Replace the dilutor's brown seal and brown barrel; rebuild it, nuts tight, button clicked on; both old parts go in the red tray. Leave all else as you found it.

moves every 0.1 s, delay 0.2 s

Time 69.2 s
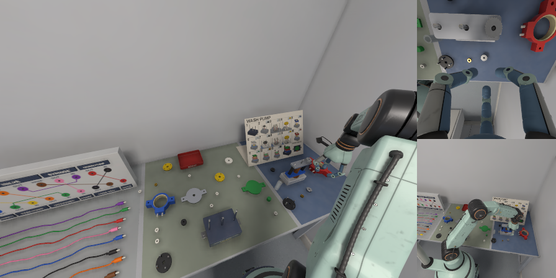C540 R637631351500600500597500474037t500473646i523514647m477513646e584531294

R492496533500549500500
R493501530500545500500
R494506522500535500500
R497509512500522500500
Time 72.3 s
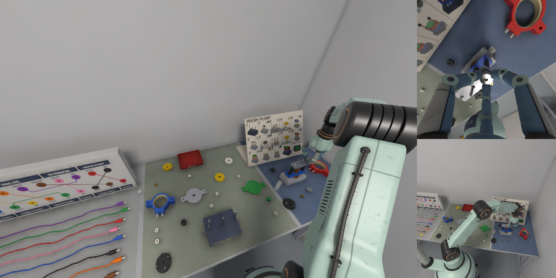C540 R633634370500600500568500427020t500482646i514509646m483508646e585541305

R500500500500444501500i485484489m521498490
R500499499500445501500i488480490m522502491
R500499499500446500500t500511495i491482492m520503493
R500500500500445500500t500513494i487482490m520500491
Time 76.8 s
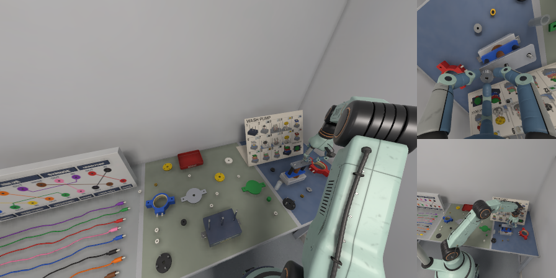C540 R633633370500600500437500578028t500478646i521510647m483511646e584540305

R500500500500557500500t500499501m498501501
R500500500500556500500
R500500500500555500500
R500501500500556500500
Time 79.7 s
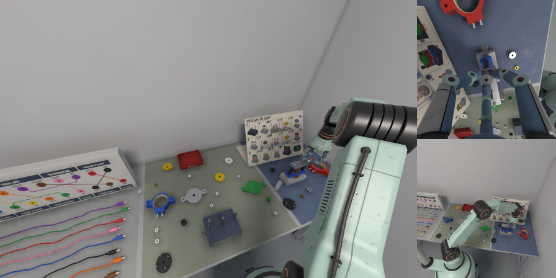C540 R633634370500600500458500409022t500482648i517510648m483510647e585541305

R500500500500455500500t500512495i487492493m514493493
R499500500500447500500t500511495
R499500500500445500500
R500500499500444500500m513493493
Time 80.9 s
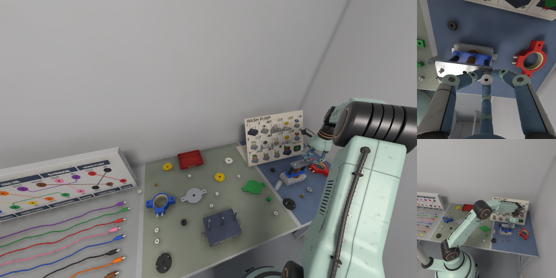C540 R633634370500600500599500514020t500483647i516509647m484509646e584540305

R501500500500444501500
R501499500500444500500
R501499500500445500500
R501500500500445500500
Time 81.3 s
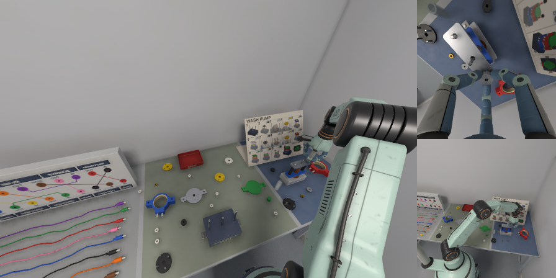C540 R633634370500600500557500582020t500483647i516509647m484509646e585541305

R501500500500445500500
R501499500500444500500
R501499500500445500500
R500499500500445500500
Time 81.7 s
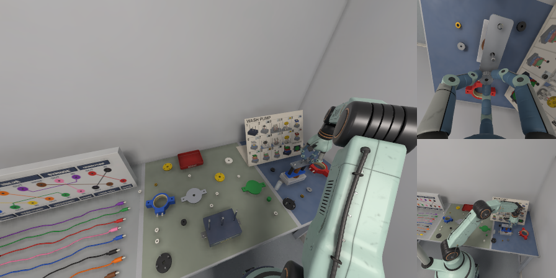C540 R633634370500600500477500597020t500483647i516509647m484509646e585541305

R500500500500445501500
R500500500500444501500
R500499500500444500500
R500499500501445500500
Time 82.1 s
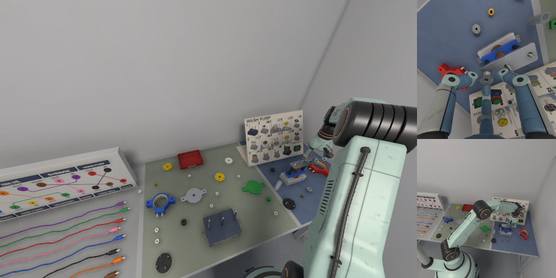C540 R633634370500600500419500558020t500483647i515509647m484509646e585541305

R500500500501445500500i489491493
R500500500500445500500
R500499500500448500500
R500499500500468500500
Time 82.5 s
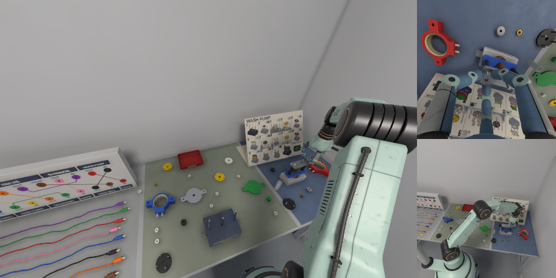C540 R633634370500600501402500479020t500483647i515509647m484509646e585540305

R500500500500488500500i488493494
hold
hold
Rt500508497i491494496m510495495
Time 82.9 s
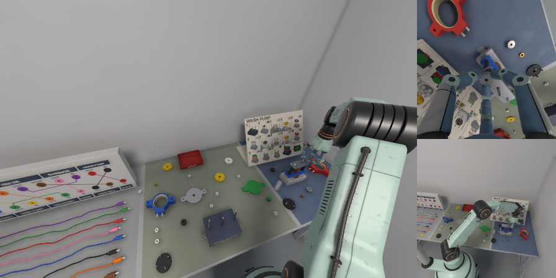C540 R633634370500600500425500434020t500483647i516509646m484509646e585541305

R499499500500505500500t500503499i497498499m503498499
R499498500500524500500t500499500i501500500m499500500
R500497500500544500500t500497500i502501500m497501500
R500497500500553500500t500496499i503502499m496502499
R500497500500556500500i502502499
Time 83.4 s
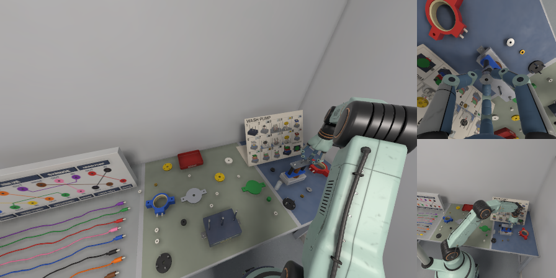C540 R633634370500600500411500455023t500481647i518509647m483510647e584540305

R500498500499556500500t500498500m498501500
R500499500499556500500t500499500i501501500
R500500500500555500500
R500500500500556500500
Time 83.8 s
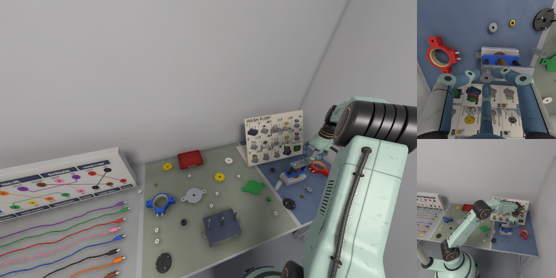C540 R633633370500600500403500526029t500478646i519510646m480511646e584540305

R500500500500555500500
R500501500500555499500
R500500500500556499500
R500500500500556500500i500501500
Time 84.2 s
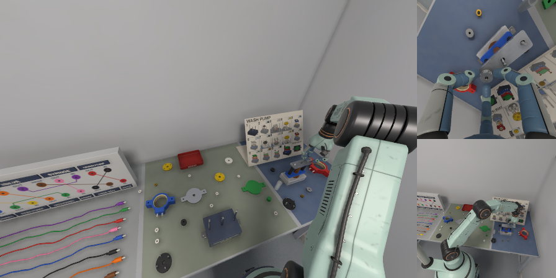C540 R633633370500600500463500593030t500477646i520511646m480512647e584540305

R500500500500555500500
R501500500500556500500
R500499500500557500500
R500500500500556500500
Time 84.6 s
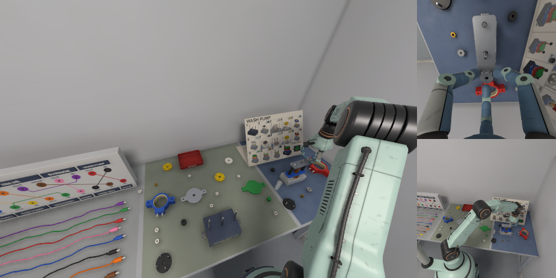C540 R633633370500600500545500590030t500477646i520511646m480512647e584540305

R500500500500556500500
R500500500500555500500
R500500500500556500500
R500500500500556500500
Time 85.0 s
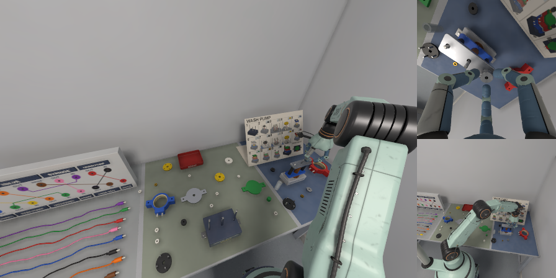C540 R633633370500600500593500537030t500477646i520512646m480512647e584540305

R500500500500556500500
R500500500500556500500
R500500500499556499500
R500500500499556499500
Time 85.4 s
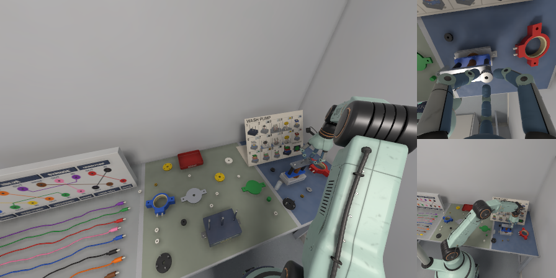C540 R633633370500600500584501446030t500477646i520512646m480512647e585540305

R500501500500556500500
R500502500500556500500
R500503500500557500500
R500503500500552499500
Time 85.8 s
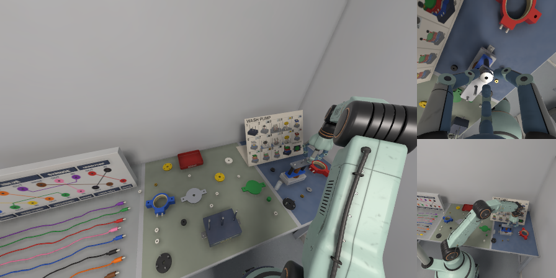C540 R633633370500600500527500404030t500477646i520512646m480512647e585540305

R500502500500532499500
R499502500500511500500
hold
hold
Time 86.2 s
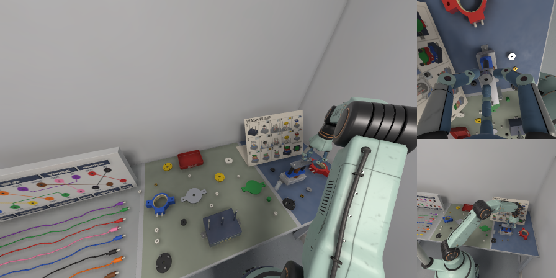C540 R633634370500600500459500409030t500477646i520512646m480511646e585540305

Rt500505500i497498500m504498500
R500499500500499500500
R500499501500497500500i497498500m504498500
R500500500500491500500t500499500i496498500m504498500
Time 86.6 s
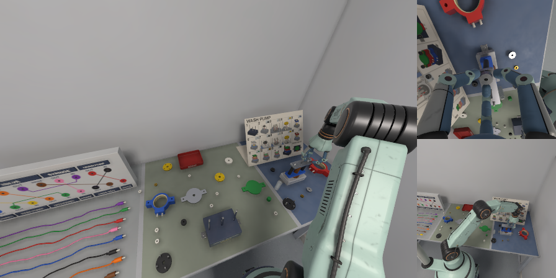C540 R633634370500600500458500409025t500480647i518511646m482510647e585540305

R500500500500474500500t500499500m500500499
R500500500500455500500t500503499i498498499m503498498
R500500500500446500500t500508497i494495496m508496496
R500500500500445500500t500512495i489493493m512493494
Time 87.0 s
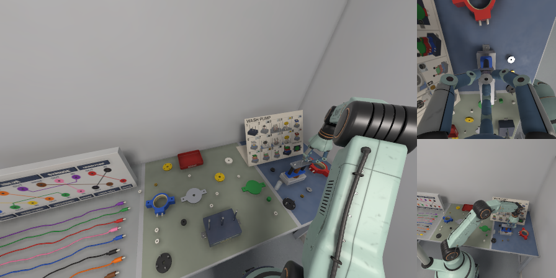C540 R633634370500600500485500401023t500480647i516511647m483509647e585540305

R500500500500445500500m513493494
R500500500500445501500
R500500499500444501500i490494495
R500500499500444500500m512494494
